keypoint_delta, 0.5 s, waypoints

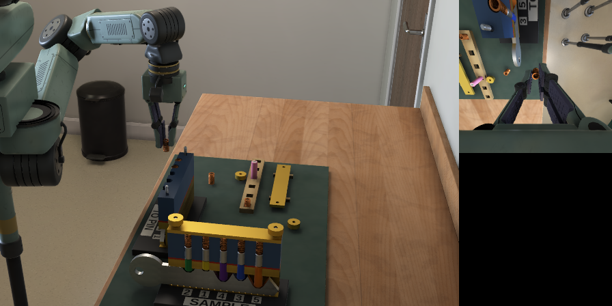R -128 605 1312, 0 100 0, -99 0 14, 12. Base. Camera 744, 1 44 90, 100 -2 0

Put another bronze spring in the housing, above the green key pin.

R520450390496500501504500499 B500500500
